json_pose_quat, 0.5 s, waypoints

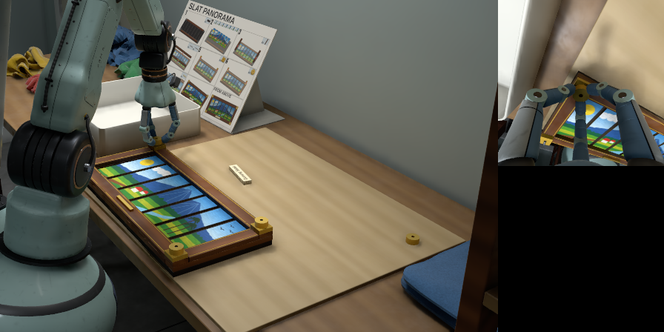R 319 316 867, -1 1 -100, 0 -100 -1, 21, tips 0 -18 146, 16 9 146, -17 9 146. Base. Camera -397 -1140 1561, 51 75 -43, 83 -55 2
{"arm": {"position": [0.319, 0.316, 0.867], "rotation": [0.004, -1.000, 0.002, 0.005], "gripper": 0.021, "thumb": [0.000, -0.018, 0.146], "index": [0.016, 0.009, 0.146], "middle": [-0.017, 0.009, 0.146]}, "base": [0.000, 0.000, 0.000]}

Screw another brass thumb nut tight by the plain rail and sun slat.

{"arm": {"position": [0.319, 0.316, 0.869], "rotation": [0.002, -0.997, 0.077, 0.005], "gripper": 0.028, "thumb": [0.000, -0.023, 0.146], "index": [0.020, 0.012, 0.146], "middle": [-0.020, 0.011, 0.147]}}
